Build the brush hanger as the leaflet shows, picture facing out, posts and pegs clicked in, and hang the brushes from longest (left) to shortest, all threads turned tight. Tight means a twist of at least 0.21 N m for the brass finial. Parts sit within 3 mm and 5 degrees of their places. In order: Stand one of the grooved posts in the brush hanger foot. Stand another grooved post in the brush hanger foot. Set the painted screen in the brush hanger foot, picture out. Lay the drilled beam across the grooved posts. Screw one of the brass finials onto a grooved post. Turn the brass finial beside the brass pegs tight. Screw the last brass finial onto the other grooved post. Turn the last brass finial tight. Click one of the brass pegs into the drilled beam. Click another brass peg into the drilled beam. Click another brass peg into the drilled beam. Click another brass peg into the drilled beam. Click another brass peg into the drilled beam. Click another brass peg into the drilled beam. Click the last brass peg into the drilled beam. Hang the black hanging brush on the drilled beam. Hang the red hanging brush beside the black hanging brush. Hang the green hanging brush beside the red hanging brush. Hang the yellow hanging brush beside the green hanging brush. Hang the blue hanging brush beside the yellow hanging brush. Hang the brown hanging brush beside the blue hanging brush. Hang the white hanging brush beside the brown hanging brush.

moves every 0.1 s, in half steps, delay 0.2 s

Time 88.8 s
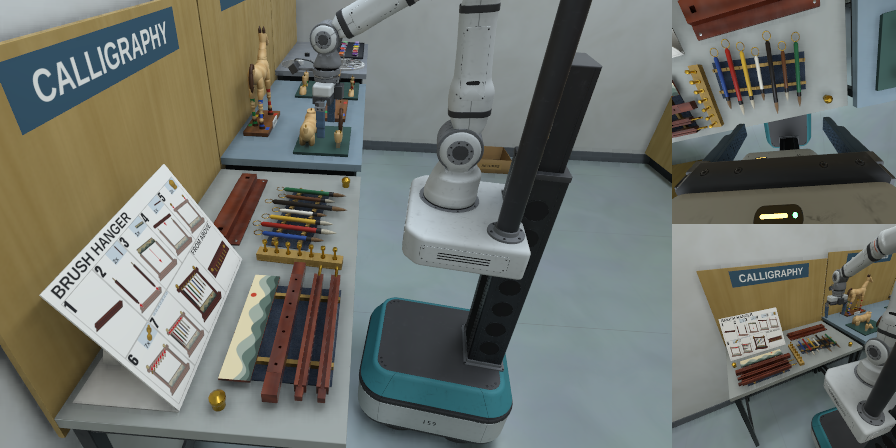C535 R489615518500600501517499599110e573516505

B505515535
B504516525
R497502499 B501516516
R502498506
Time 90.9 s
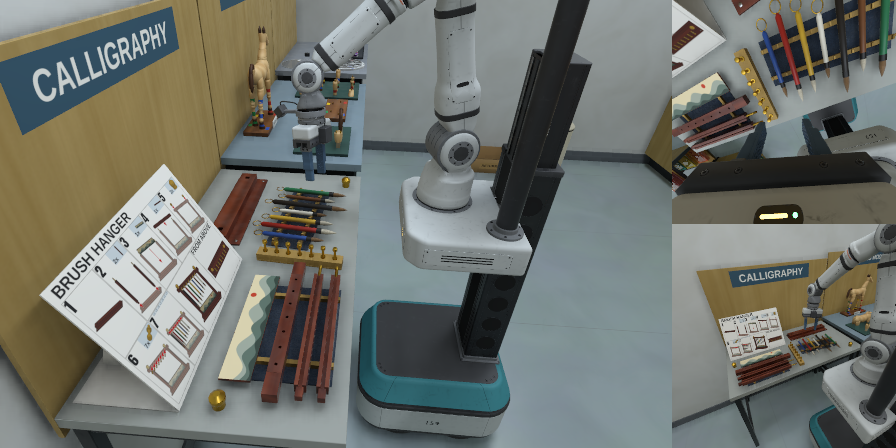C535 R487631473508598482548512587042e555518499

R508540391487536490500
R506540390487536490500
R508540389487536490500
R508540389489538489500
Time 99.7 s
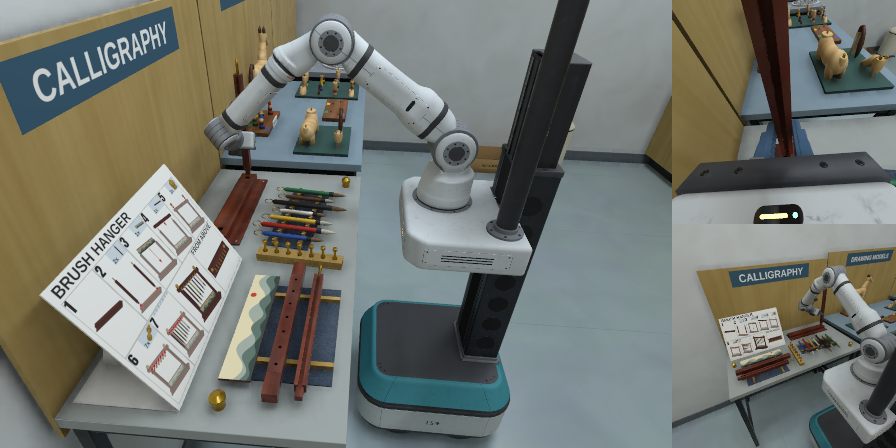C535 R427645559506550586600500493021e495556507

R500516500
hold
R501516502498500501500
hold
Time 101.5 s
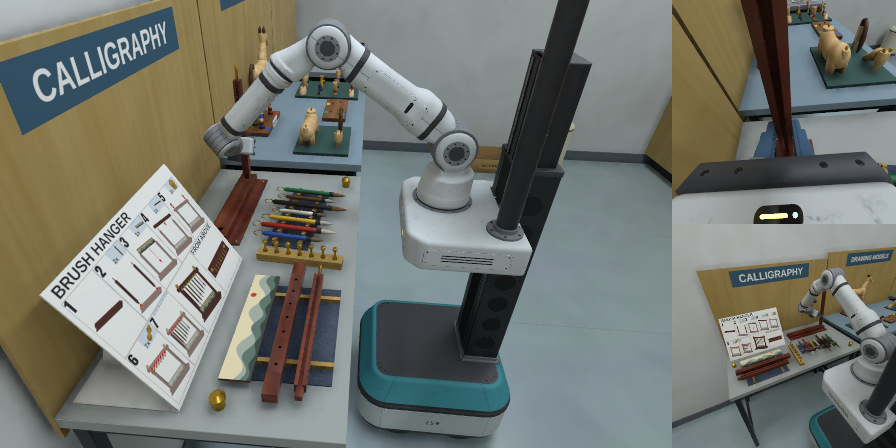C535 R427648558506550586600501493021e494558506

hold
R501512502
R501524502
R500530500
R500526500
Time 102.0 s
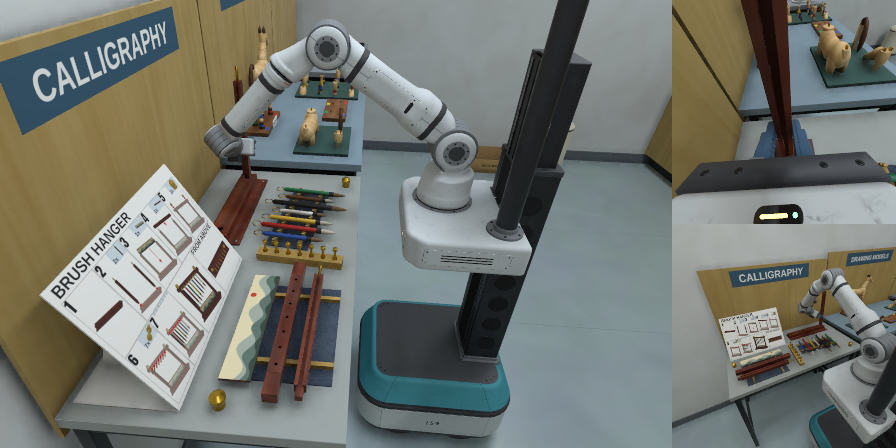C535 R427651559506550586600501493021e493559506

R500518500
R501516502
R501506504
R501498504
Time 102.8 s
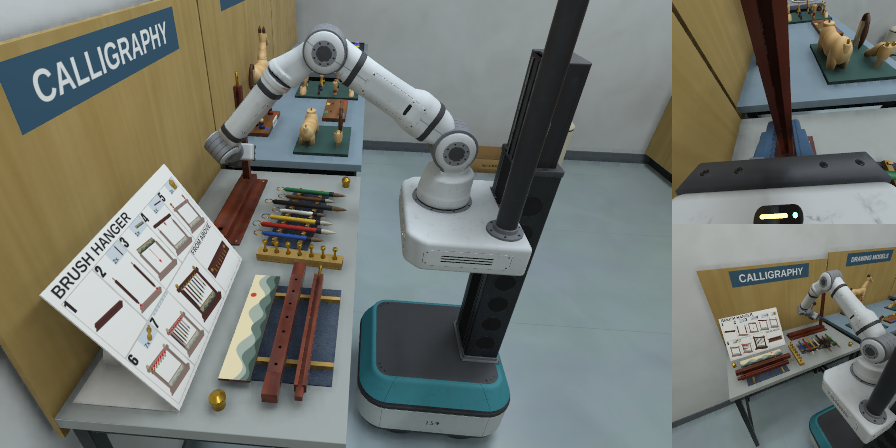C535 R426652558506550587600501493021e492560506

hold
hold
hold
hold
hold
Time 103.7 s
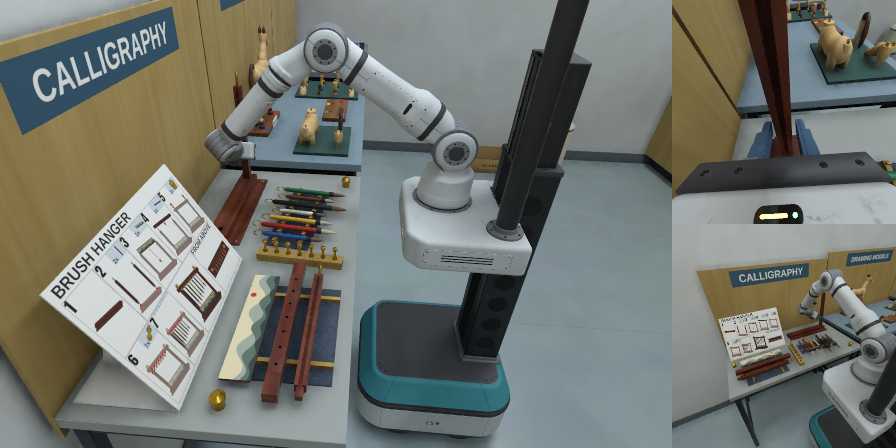C535 R426650556505550586600501493032e493559505

R511484414489500500500
R522496399478500500500
R531508389470502499500
R535512387465502499500
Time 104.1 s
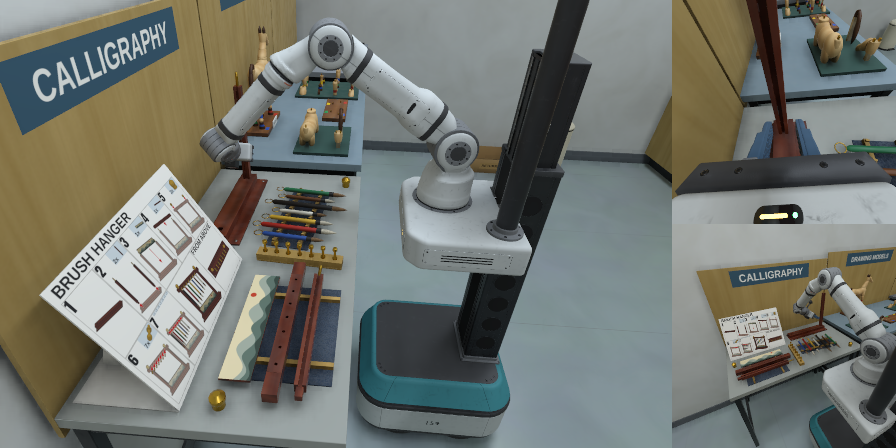C535 R428648541505556582600500493032e496555498

R537516386465500499500
R538516386466500501500
R538514386464500501500
R538514386464500501500
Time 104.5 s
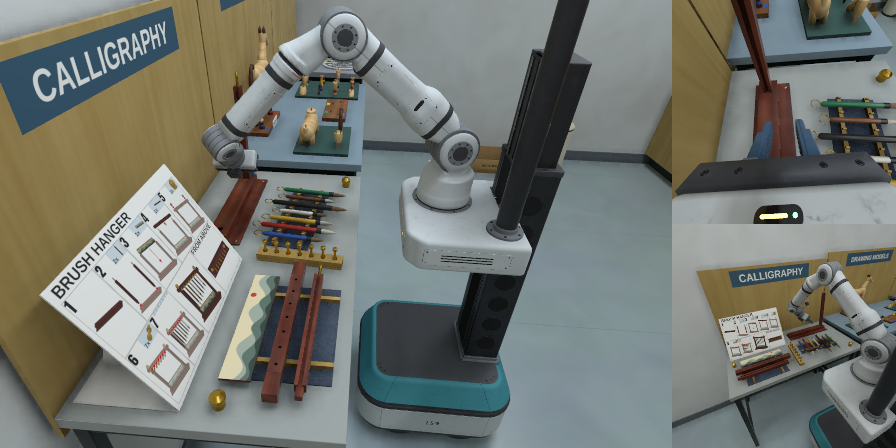C535 R437651515506576565600498493032e503548491

R538514386463500500500
R540512383465500499500
R540512383464500501500
R540512383464500501500
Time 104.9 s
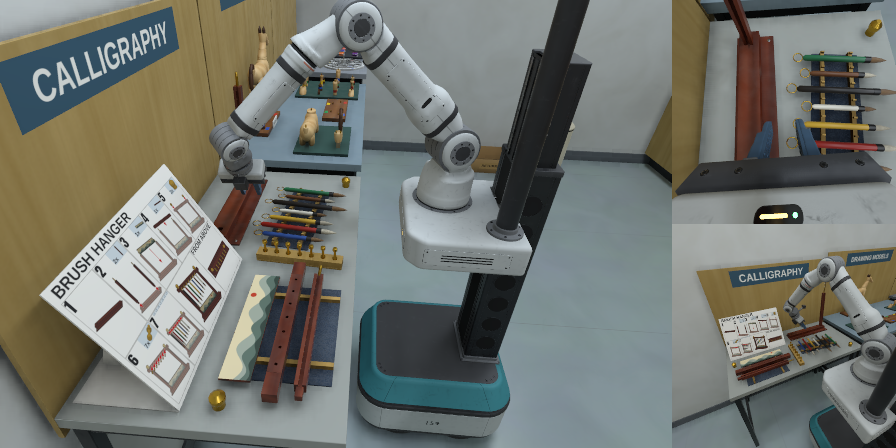C535 R444654495505588548600497494032e509543486

R540512385464500501500
R540510385466500501500
R540508385466500501500
R540508385466500501500
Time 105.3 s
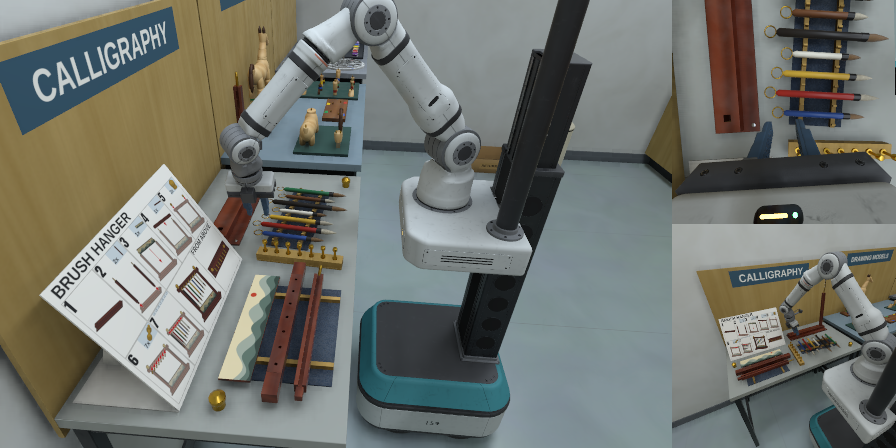C535 R453656469504597523600497495032e515539482

R540508385466502501500
R542508384466502501500
R542506384467500503500
R540506385467500503500
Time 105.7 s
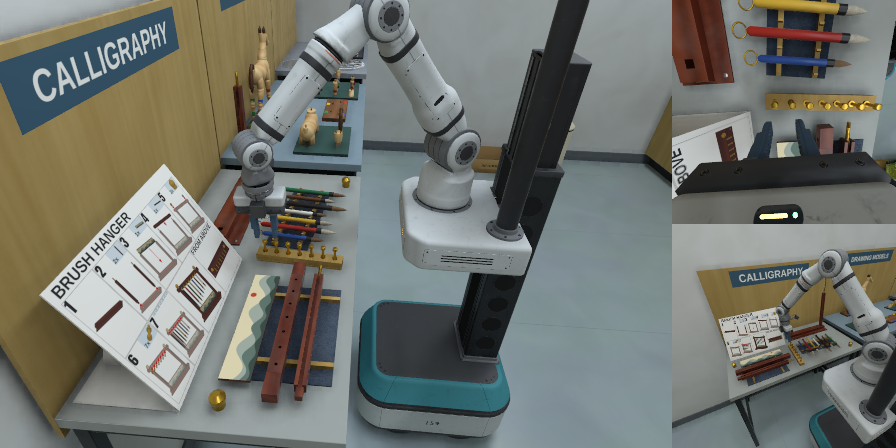C535 R460657449504600504600496496032e520537477

R540506385467500503500
R540506385468502502500
R543506386469502504500
R543506386471502503500
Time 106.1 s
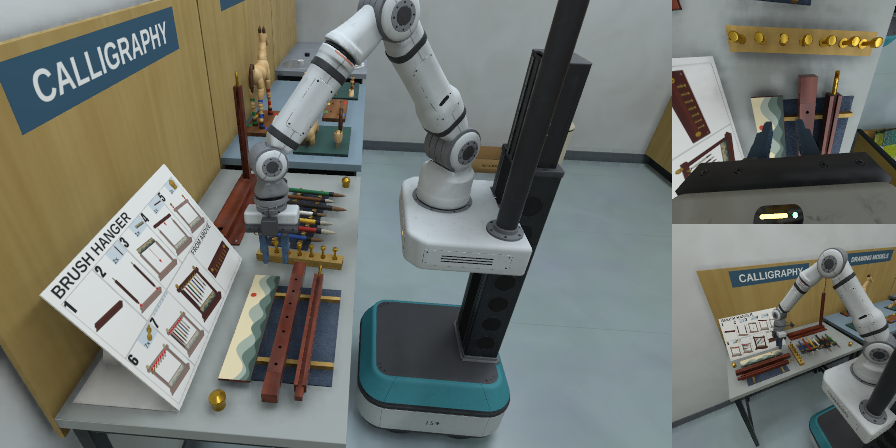C535 R468659426502598482600497496032e524536472

R543508386471502503500
R542510389473502502500
R542514390475502503500
R543516392478504504500
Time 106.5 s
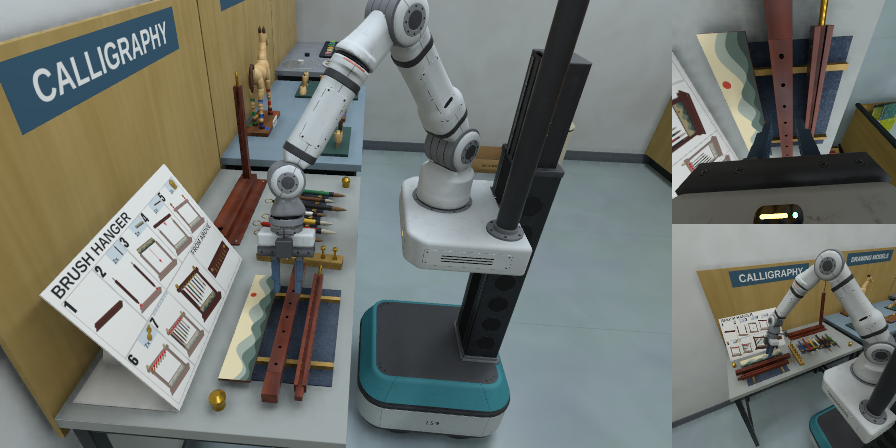C535 R477660403500593464600498495032e527538465

R539518403482504503500
R533516420484504502500
R520512449
R509506475
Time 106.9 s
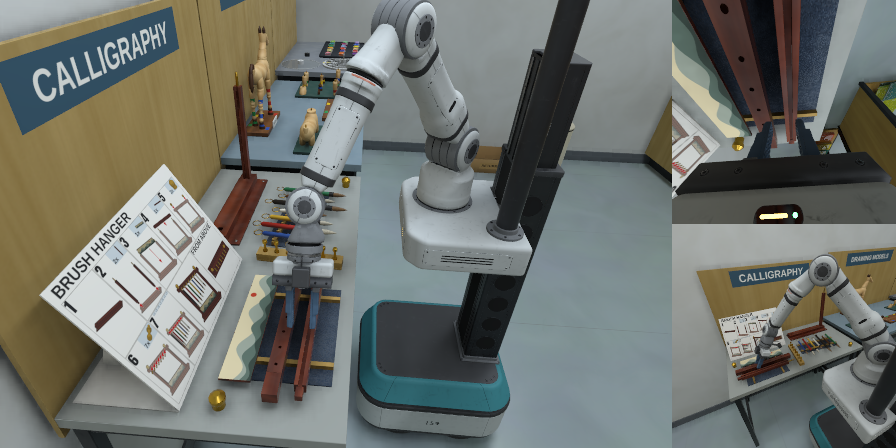C535 R486664382497587451600500493032e529541456

R501500493498500501500
R500500500
hold
hold
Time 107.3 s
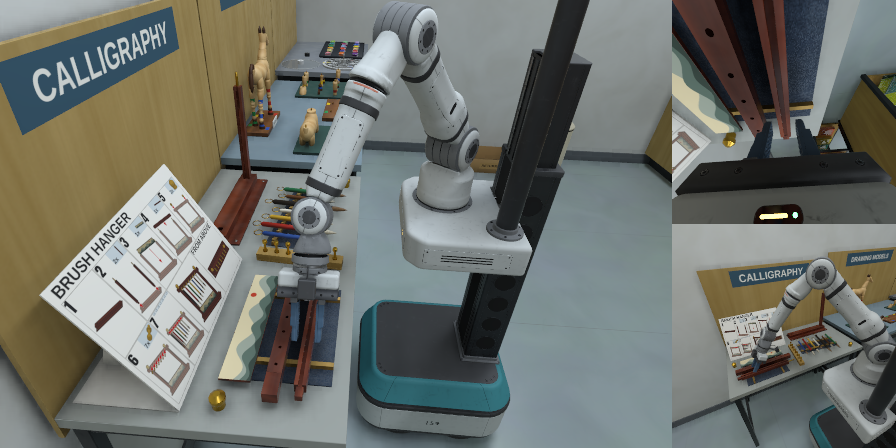C535 R487664381496587451600500493032e529542454

R499512498
R499524498
R499534496
R499536498
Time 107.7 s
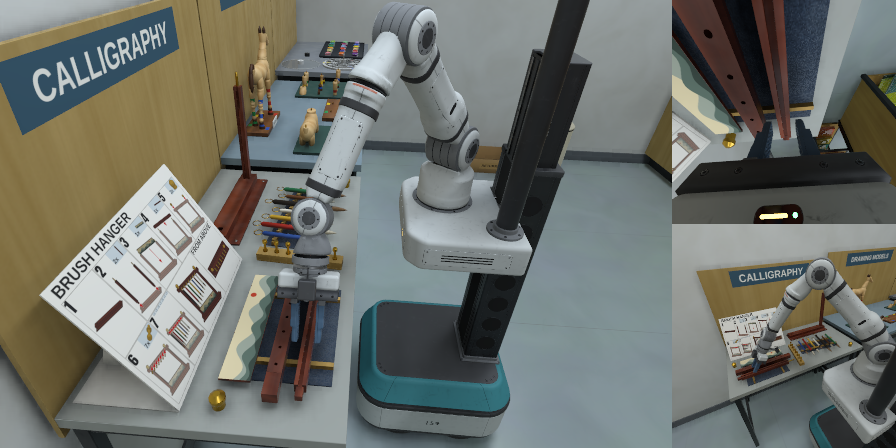C535 R487667380497587451600500493032e528543453

R502534499
R502528499
R500514500
hold
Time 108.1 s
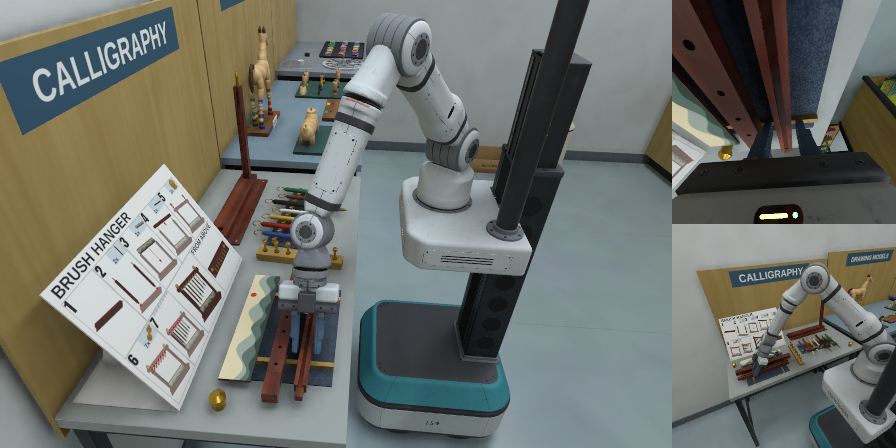C535 R487674380497587450600500493032e526547450

hold
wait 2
R501500502500500500468
hold
R500500500
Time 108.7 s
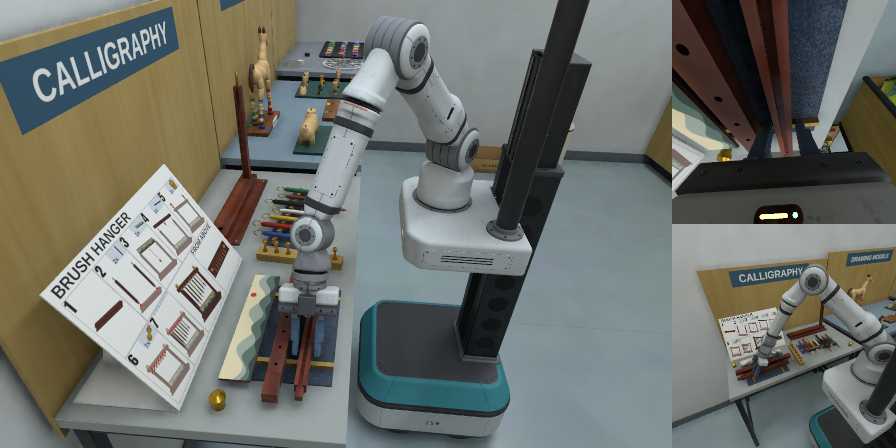C535 R487674380497587450600500493032e525548450

hold
hold
hold
R500490500
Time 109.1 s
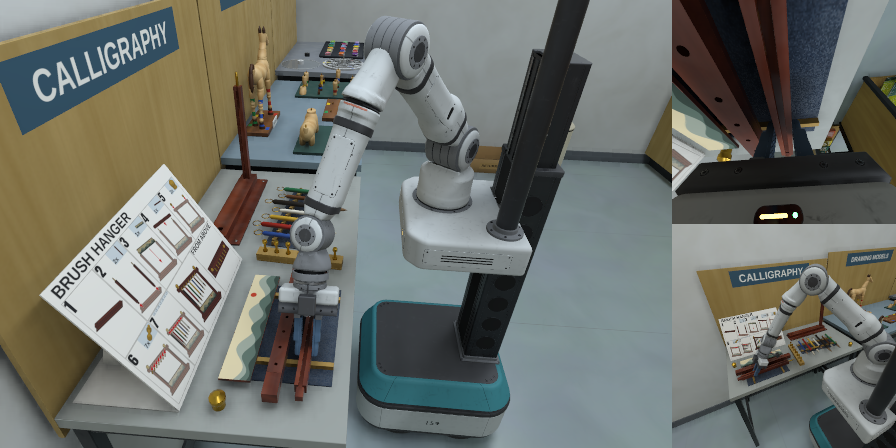C535 R486674380497587450600500493021e525548450

R500474500
R499452503498498501500
R496436510499494503500
R486432525499486507500
R476442542498478512500
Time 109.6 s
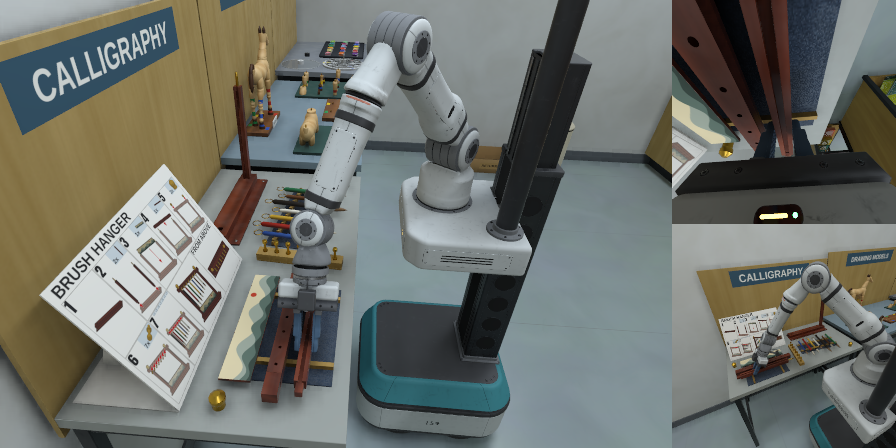C535 R486668380497586450600500493021e528543454

R468456556495470515500
R466464561494468517500
R466468565493466520500
R468470566493466520500
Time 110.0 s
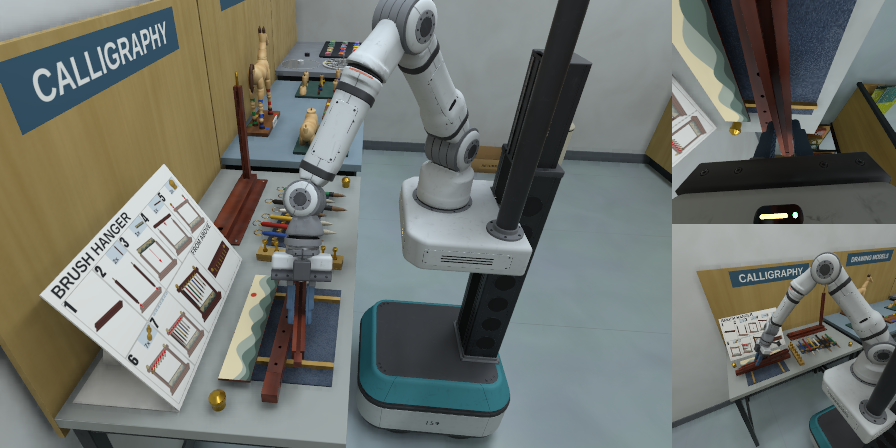C535 R480656391498584446599511513021e528537463

R469472568494466522500
R468474566492468523500
R471476568492468523500
R471476568492468523500
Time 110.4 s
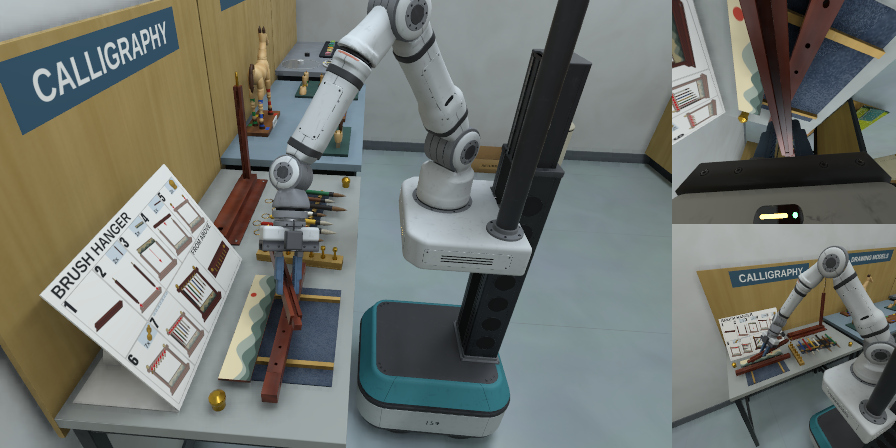C535 R475651402498582442592524532021e527534473

R473476567493470525500
R472480565491470525500
R473482562491470527500
R473482562491470527500
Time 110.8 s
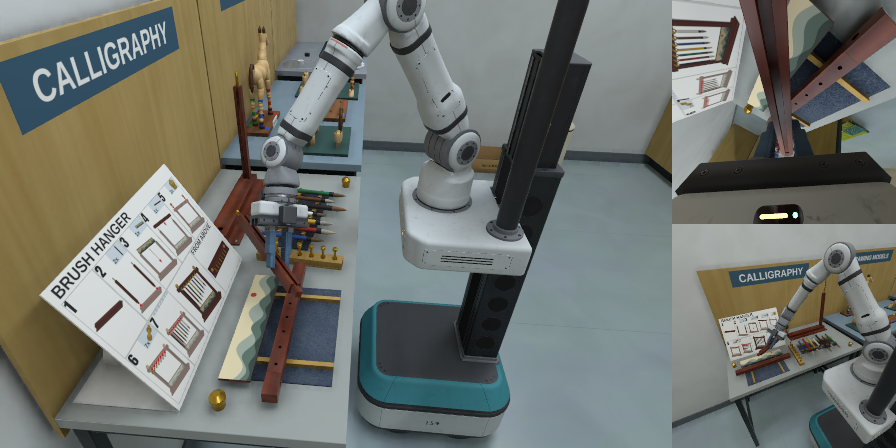C535 R469646416499577437578541548021e526532482

R477482561492472529500
R476484559492472529500
R477486555492474529500
R476488553494474528500
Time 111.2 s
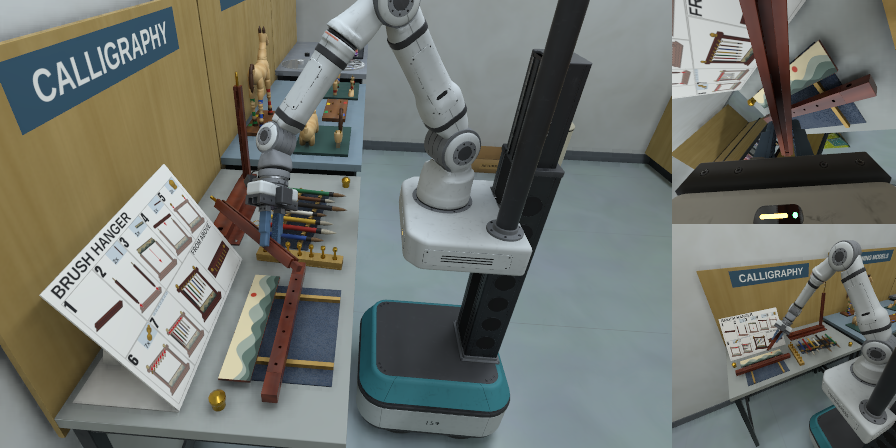C535 R463642430497572431554559560021e524531489

R477490550495474530500
R477490546493474531500
R476492542493476531500
R475492540494476533500
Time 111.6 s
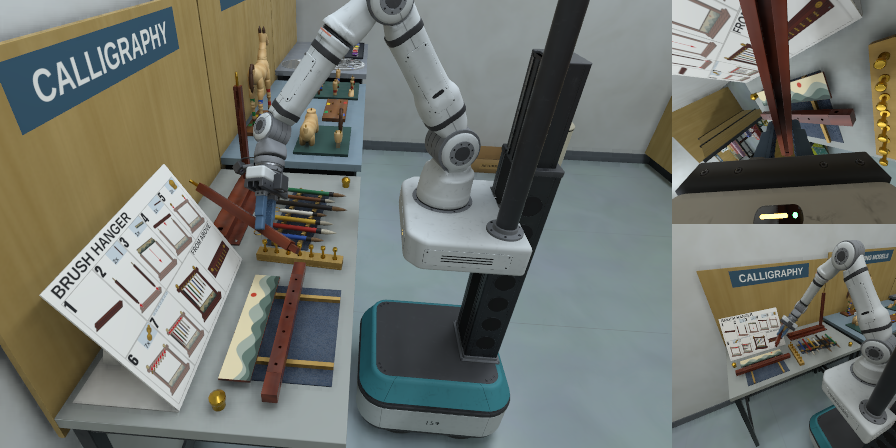C535 R458640440496568427529571564021e522531494

R474494536496476532500
R475496534496476532500
R474498532496478532500
R476496531494478535500
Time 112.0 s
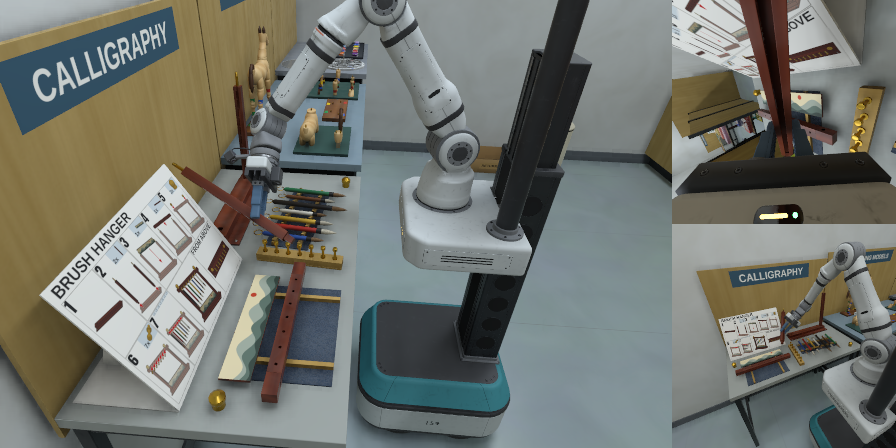C535 R453639447494564423502577564021e519533499

R473496530496478534500
R474498527496478534500
R474500527498478533500
R472498528496478534500
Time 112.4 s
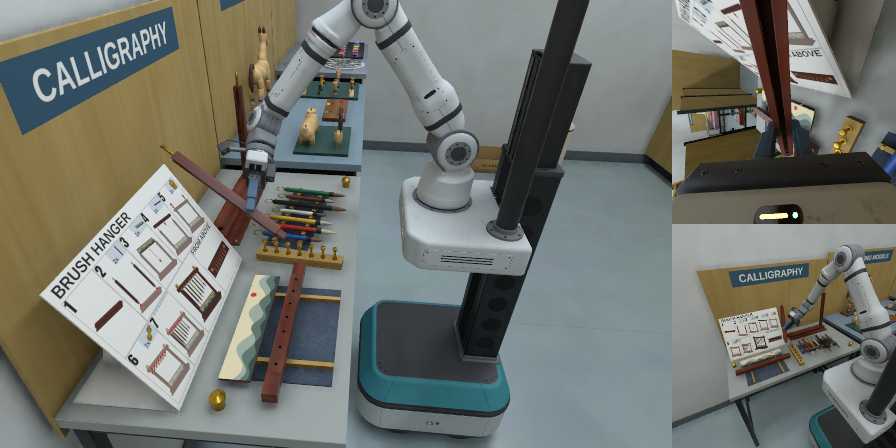C535 R449639453492560421478577560021e516535502

R472498528498478533500
R470500527498478533500
R470500527499478535500
R468500528499478535500
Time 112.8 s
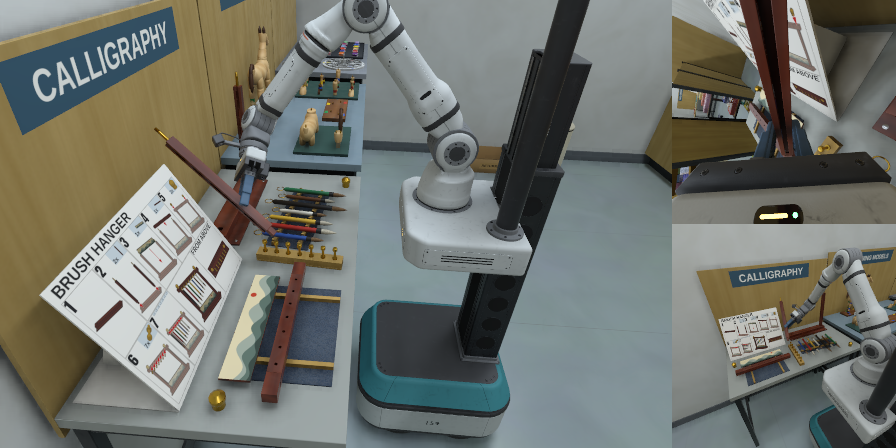C535 R443639458491557418452570553021e512538506

R469498530499478535500
R469498530498478533500
R470500532498478533500
R470500532501478534500
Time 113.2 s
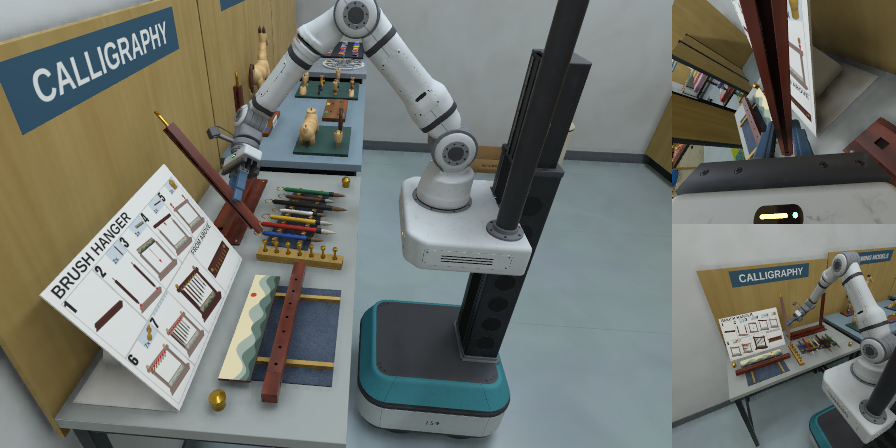C535 R436639465491554416427553542021e508542509

R470500532501480534500
R471498531501480534500
R472500533501478534500
R472498533501478534500
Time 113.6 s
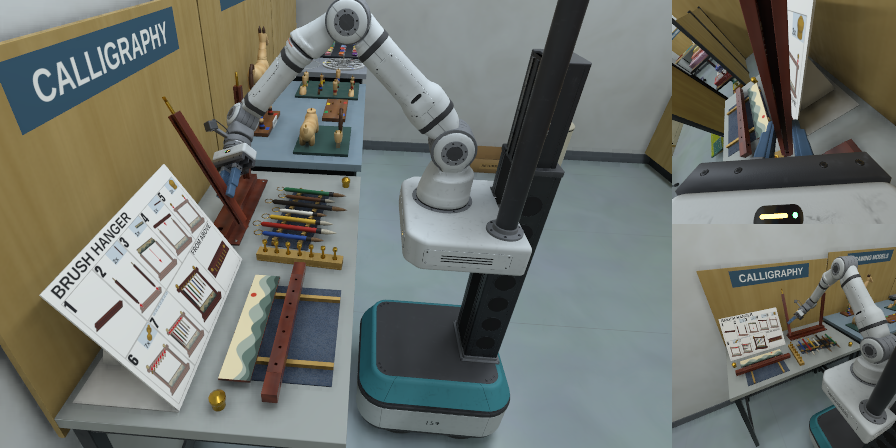C535 R430639471491552415411534530021e504546513

R470500533501478534500
R472500533502478532500
R477506529501482530500
R482514524501486523500
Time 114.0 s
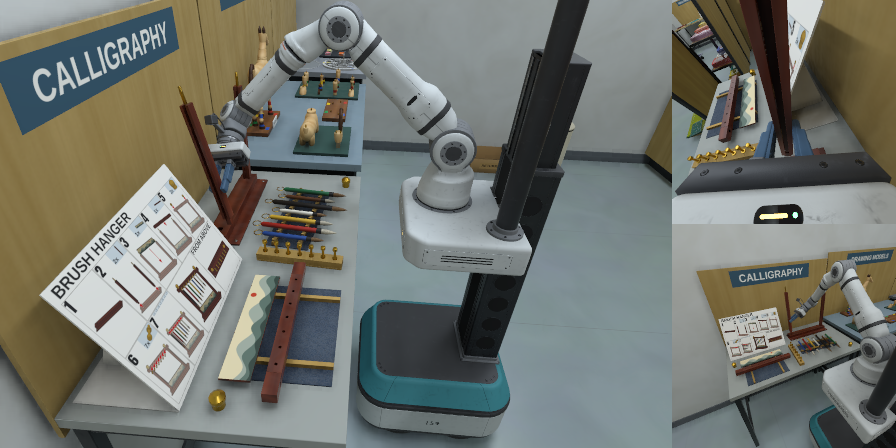C535 R425639477493551414402514516021e500551517

R489524515500490515500
R494530507
R498526501501500502500
R500512500501500502500
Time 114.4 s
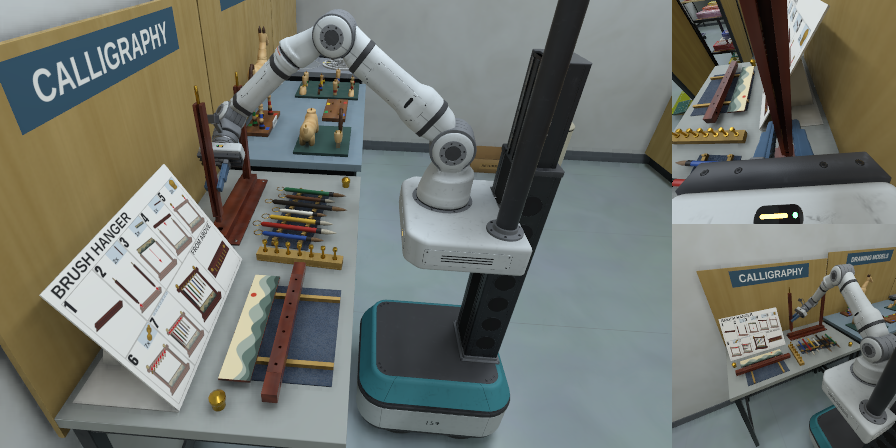C535 R421643481494550413400500507021e496556519

hold
hold
R502508499
R504516499501500497500
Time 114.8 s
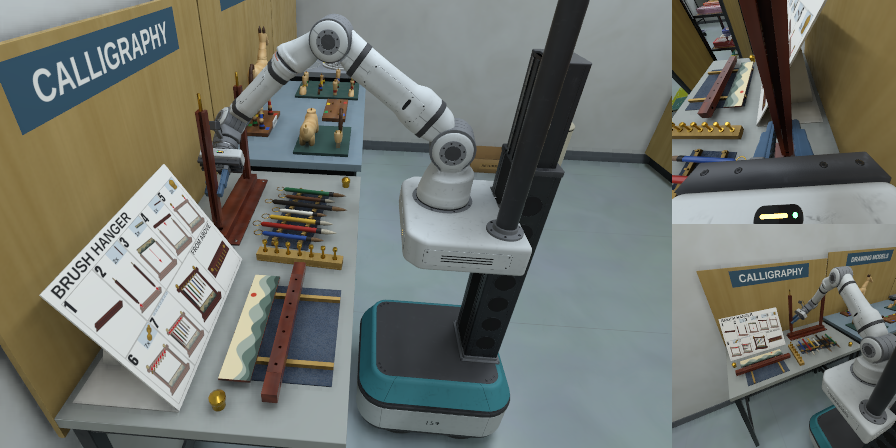C535 R421645481494550414400499507021e496557519

R504520499
R502516499
R500510500
hold
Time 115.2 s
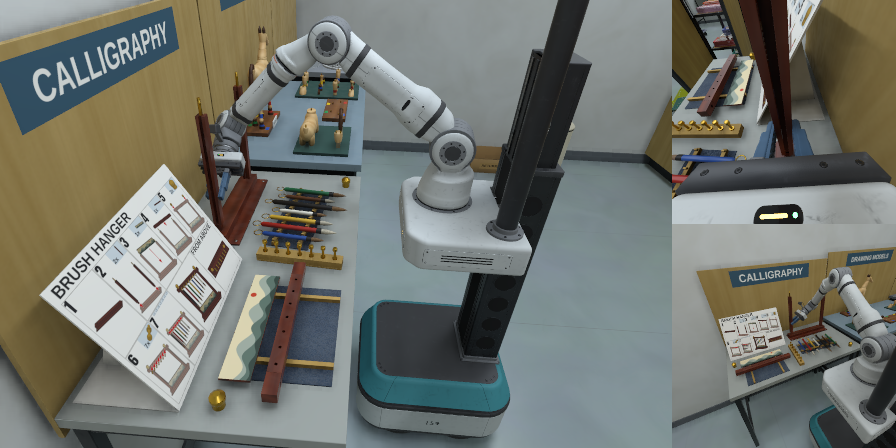C535 R421648481494551414400500507021e495558519

hold
hold
R502512499
R500524500
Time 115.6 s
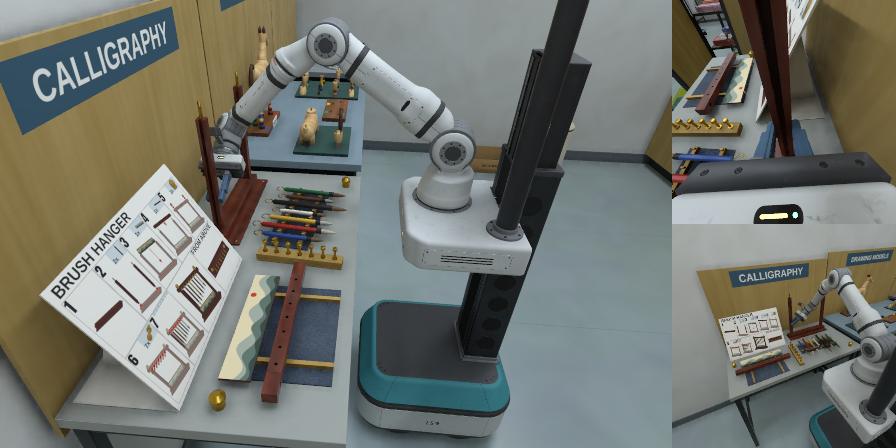C535 R421649481494551414400500507021e494559519

R500530500
R500524500
R501520497
R501516497
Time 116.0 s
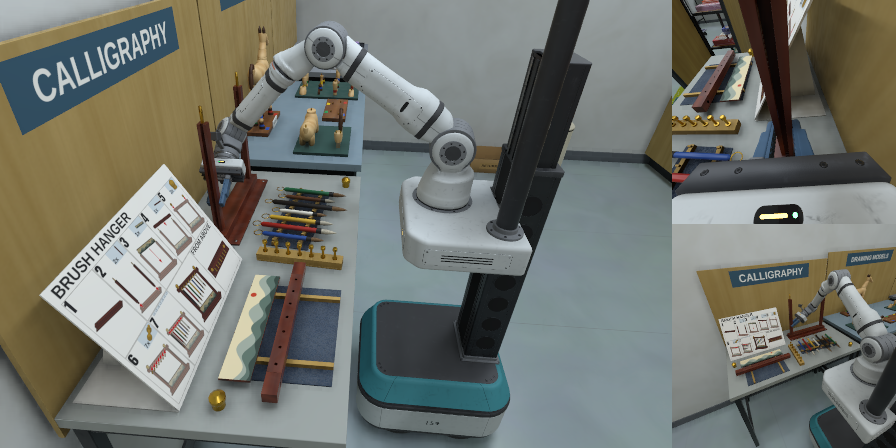C535 R421652481494550413400500507021e493561520

R501508497
R501500497
R501498497
hold
